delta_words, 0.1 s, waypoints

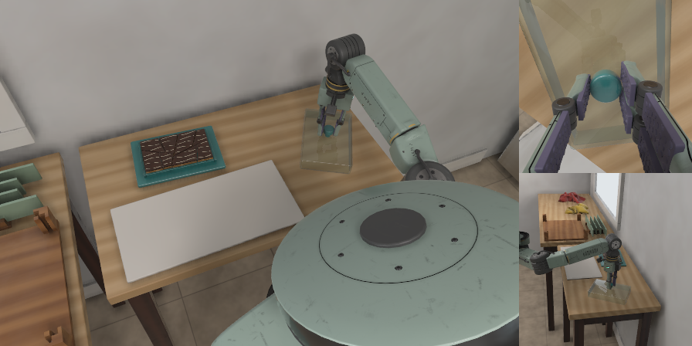R 207 822 827, 0 100 0, -95 0 30, 29. Base. Camera 888, 1 78 63, 100 -2 0

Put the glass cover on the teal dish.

R up 15 tipaway 0 close 10 B500500500
